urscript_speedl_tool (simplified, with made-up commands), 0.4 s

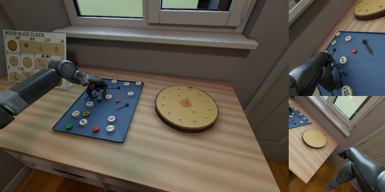R 388 101 93, 0 100 1, 5 0 100, 96, tips 15 -12 123, 21 106 124, 4 106 125, -13 107 122, -28 104 102. L -236 437 510, -1 100 0, -61 0 -79, 15, tips 17 -26 107, 17 -67 108, 6 -43 74, -10 -40 66, -21 -39 60. Base. Head 3 29. Camera 463, -1 66 76, 100 1 0

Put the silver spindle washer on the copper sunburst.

right: speedl(in_tool([0.000, 0.000, 0.000, 0.00, 0.00, 0.00]), a=5)
right: rq_move(0)
right: set_thumb([0.000, 0.000, 0.000])
right: set_index([0.000, 0.000, 0.000])
right: set_middle([0.000, 0.000, 0.000])
right: set_ring([0.000, 0.000, 0.000])
right: set_little([0.000, 0.000, 0.000])
left: speedl(in_tool([0.001, 0.004, 0.016, 0.00, 0.00, -0.12]), a=5)
left: rq_move(216)
left: set_thumb([0.000, 0.000, 0.000])
left: set_index([0.000, 0.000, 0.000])
left: set_middle([0.000, 0.000, 0.000])
left: set_ring([0.000, 0.000, 0.000])
left: set_little([0.000, 0.000, 0.000])
set_base([0.000, 0.000, 0.000])
set_head([0.00, 0.00])
